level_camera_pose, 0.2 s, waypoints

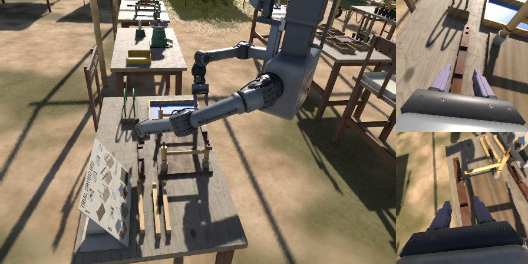R 69 799 1393, 11 70 -71, -99 3 -13, 52. L -271 985 1298, -17 70 69, 97 0 24, 52. Base. Camera 1079, 4 58 82, 100 -6 0
R517700598511570429401503487052 L432746575483570569597500524052 B500500500

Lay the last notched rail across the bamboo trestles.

L432748574486571569598500521052
